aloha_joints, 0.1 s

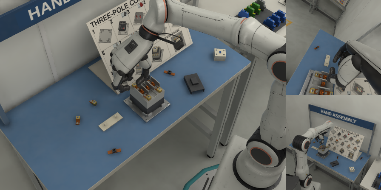R joints 14 1 102 14 84 -106, 542 22 145, -4 2 -100, 53 85 -1, 10, tips 25 44 155, 25 88 157, 9 62 105, -14 57 94, -31 56 84. Torso joints 337. Base. Camera 148 713 1115, 28 -55 -79, -89 -45 0
[0.241, 0.012, 1.787, 0.240, 1.460, -1.846, 0.07, 0.025, 0.044, 0.155, 0.025, 0.088, 0.157, 0.009, 0.062, 0.105, -0.014, 0.057, 0.094, -0.031, 0.056, 0.084, 0.337, 0.000, 0.000, 0.000]

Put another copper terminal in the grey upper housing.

[0.158, 0.077, 1.751, 0.305, 1.253, -1.554, 0.07, 0.025, 0.045, 0.155, 0.024, 0.089, 0.157, 0.009, 0.062, 0.105, -0.014, 0.058, 0.094, -0.030, 0.056, 0.085, 0.337, 0.000, 0.000, 0.000]
